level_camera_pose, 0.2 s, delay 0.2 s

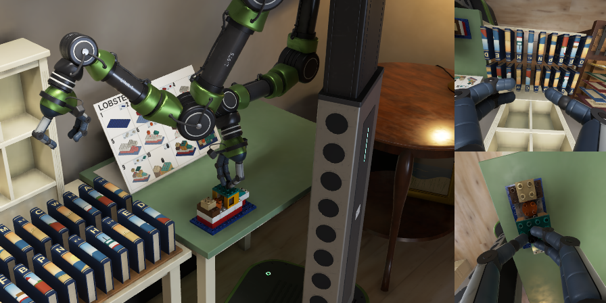R 12 1106 1676, -10 100 0, -63 -7 77, 5, tips 0 -11 145, 12 9 146, -12 12 147. L -388 839 1432, 0 100 0, -70 0 -72, 42, tips 0 30 130, 12 -29 130, -12 -29 130. Base. Camera 1967, 0 51 86, 100 -1 0
R503776669490600500437493577005t500500500i500500500m500500500 L403710608500600500430500428042t500500500i500500500m500500500 B500500500

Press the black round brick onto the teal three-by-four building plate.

R502776669497600503428496569000t500508497i500494498m500493498
